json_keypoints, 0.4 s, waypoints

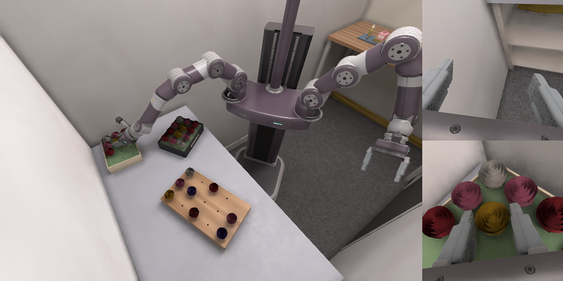R 486 -673 77, 18 -80 -58, -98 -22 -1, 43. L 304 483 176, 75 -8 -66, -40 -85 -35, 94. Base. Camera 929 93 904, -57 -29 -77, -39 92 -5
{"right": {"points": [464.0, -577.6, 145.8, 516.9, -666.1, 76.8, 455.2, -680.1, 76.4]}, "left": {"points": [213.6, 492.6, 254.5, 281.1, 434.8, 155.8, 326.3, 531.4, 195.9]}, "base": [0.0, 0.0, 0.000]}

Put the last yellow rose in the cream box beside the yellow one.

{"right": {"points": [464.2, -575.9, 152.0, 517.2, -664.4, 83.0, 455.5, -678.3, 82.6]}, "left": {"points": [213.6, 492.5, 254.4, 281.3, 434.7, 155.7, 326.4, 531.3, 196.0]}}
